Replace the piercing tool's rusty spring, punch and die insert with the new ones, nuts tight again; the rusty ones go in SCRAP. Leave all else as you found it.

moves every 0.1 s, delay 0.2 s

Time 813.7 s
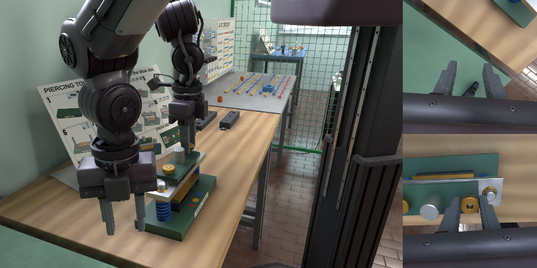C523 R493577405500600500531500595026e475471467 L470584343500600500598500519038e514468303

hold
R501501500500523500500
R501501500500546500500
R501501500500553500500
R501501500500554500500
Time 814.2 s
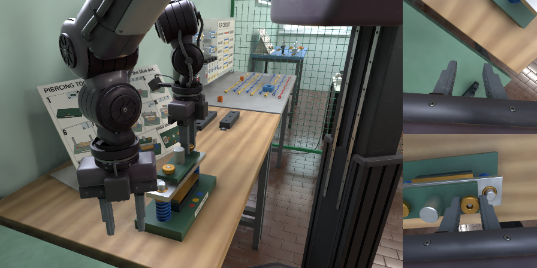C523 R493577405500600500544500590026e475473467 L470584343500600500598500519038e514468304

R501501500500555500500
R501501500500555500500
R501501500500554500500
R501501500500554500500e501503500
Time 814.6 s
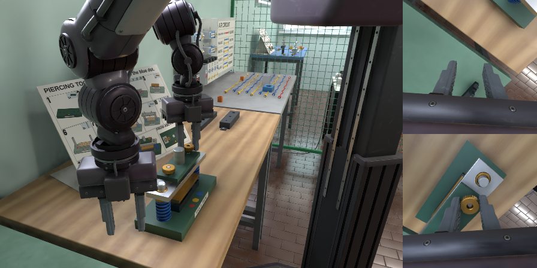C523 R493577405500600500596500529026e477479470 L470584343500600500598500519038e514468303

R501501500500554500500
R501501500500554500500e500500499
R501501500500555500500e499498498
R501500500500555500500
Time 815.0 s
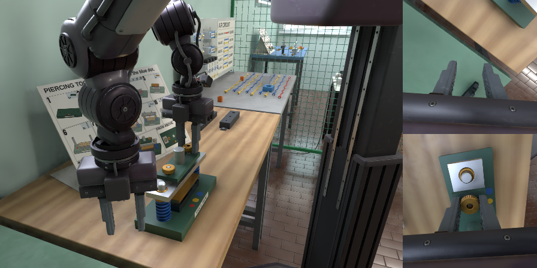C523 R493577405500600500586500450026e478482472 L470584343500600500598500519038e514468304

R500500500500554500500e500501499
R500500500500554500500e499498498
R500500500500554500500e499497498
R500500500500555500500
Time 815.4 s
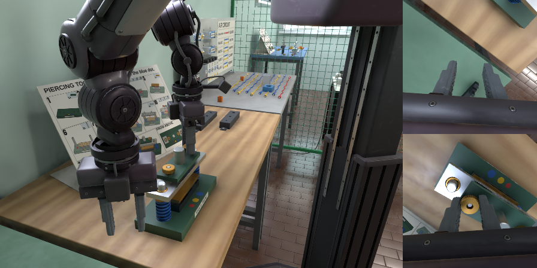C523 R493577405500600500512500401026e478482472 L470584343500600500598500519038e514468303

R500500500500554500500e500500499
R500500500500554500500e499498499
R501500500500554500500e500500499
R501500500500554500500e500501500
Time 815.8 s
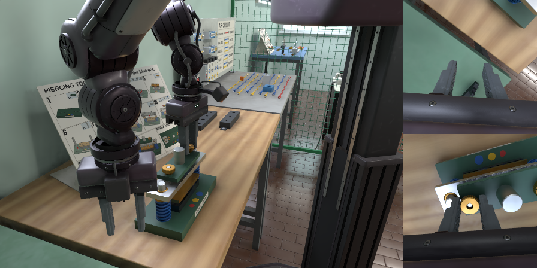C523 R493577405500600500434500424026e478482472 L470584343500600500598500519038e514468304

R501500500500554500500e499498499
R501500500500554500500e499498499
R501500500500554500500e500501501
R501500500500553500500e500501500
